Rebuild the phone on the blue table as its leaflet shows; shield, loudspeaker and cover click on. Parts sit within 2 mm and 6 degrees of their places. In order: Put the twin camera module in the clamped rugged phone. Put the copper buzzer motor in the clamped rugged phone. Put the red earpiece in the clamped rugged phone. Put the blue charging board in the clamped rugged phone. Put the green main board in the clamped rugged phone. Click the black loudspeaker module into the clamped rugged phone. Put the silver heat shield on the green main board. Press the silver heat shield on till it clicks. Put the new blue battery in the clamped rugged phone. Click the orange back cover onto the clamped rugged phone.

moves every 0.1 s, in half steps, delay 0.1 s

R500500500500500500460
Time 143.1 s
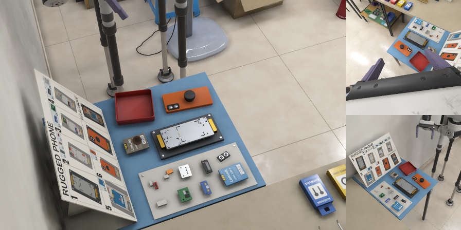C554 R471703494558570459454486412110e394733553

R505504493500502500460
R515512481503504501460
R532522463506506503500
R545532444507508505460
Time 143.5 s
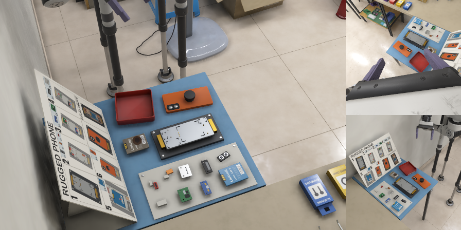C554 R474705490556572459452488413092e394732550

R556540432508510507460
R563544426510512506473
R565546422510514506500
R564546421510514506500
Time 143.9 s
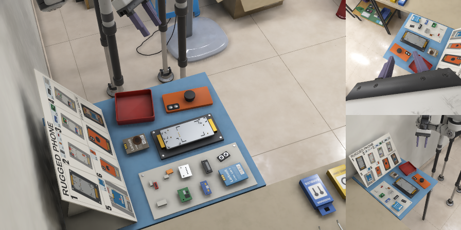C554 R487714475550577460445491417050e395724535

R563546422510514506500
R563546422510514506500
R564546421510514506500
R564546421510514506500
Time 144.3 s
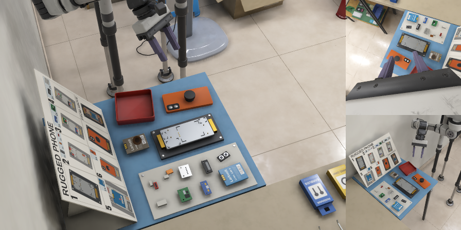C554 R499723459542582461438495422050e402718516

R564546421510514506500
R564546421508514507500
R564546421508514507500
R564546421510514506500
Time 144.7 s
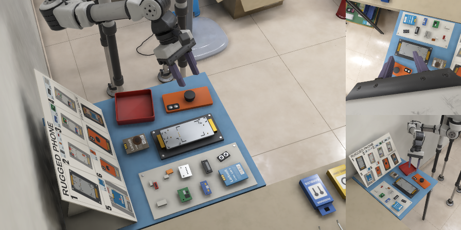C554 R512732443535586463431497427050e414713499

R564546421510514506500
R564548421510514506500
R563550422511514508500
R560556425511516508500
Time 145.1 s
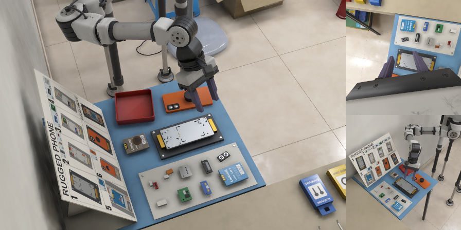C554 R525742427527591468425499434050e431711486

R556562430511514508500
R550570437507512505500
R540578452
R527588470
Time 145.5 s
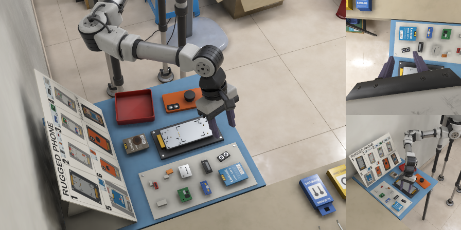C554 R535753416521593471420500440050e444712479

R514590484500502500500e519552501
R505584493
R502564499
R501542502
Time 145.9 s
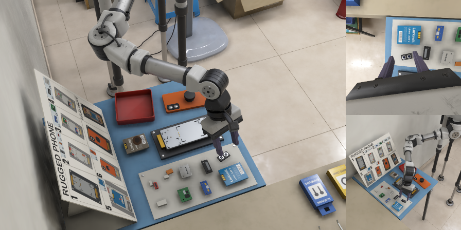C554 R537771412521594472419500441050e449721478

R498520501
R500508500
R500502500
hold
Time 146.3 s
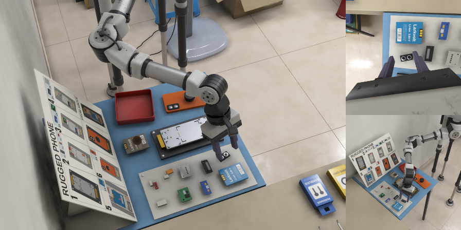C554 R537775413521593471419500441050e449724479

hold
R496510497
R494520497
R493524495501502502500
R494520497
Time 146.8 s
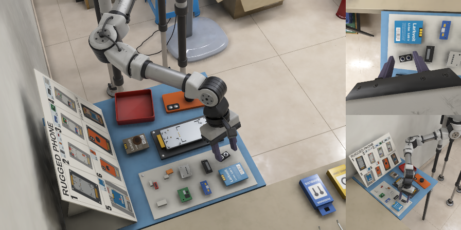C554 R536778412520594471419500441050e449725479

R496516497
R500514500
R500508500
hold
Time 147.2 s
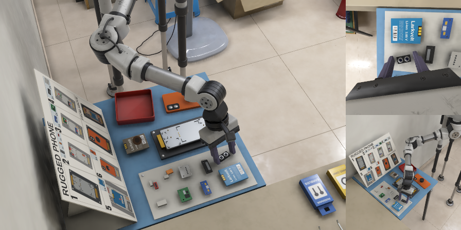C554 R536781412520594471419499442050e449727479

hold
R500500500500500500484
hold
hold
hold
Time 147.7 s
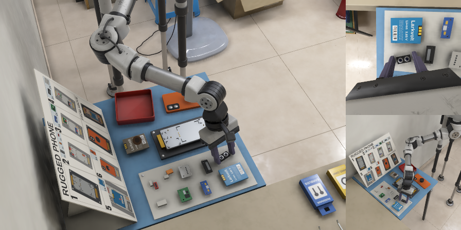C554 R536781412520594471419499442039e449727479

hold
hold
R500500500500500500496
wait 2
R500482500
R498464501500502500500
R486440503500504500500
R470432507500508500500
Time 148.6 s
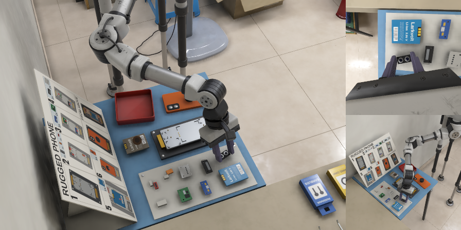C554 R536777412520594471419499442037e449725479

R438446515500514500500
R412474522500518500500
R396492526500520500500
R394498527502520499500
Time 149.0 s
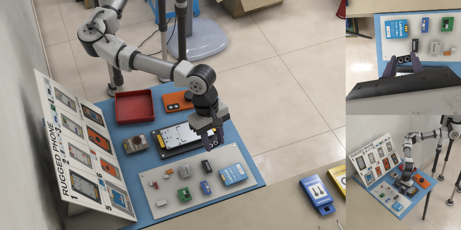C554 R525767415517593469414499449037e439720482

R397500528502520499500
R402504525501520502500
R426514519501516502500
R452524512501512502500
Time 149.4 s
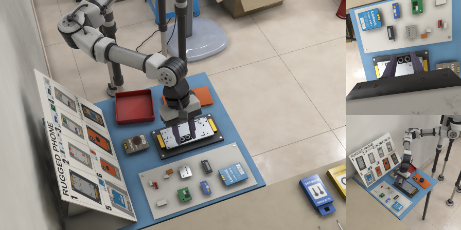C554 R501767420512593467407499464037e421722495

R479526507
R492518502500504500500
hold
hold
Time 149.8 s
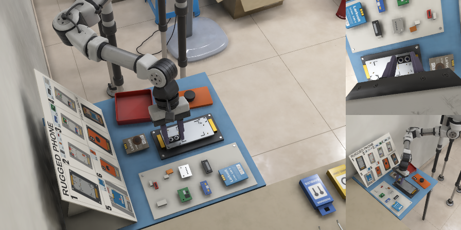C554 R497772422511594466405499468037e419724497

hold
R499504498500498500500
R498506496
R498510496
R499512498
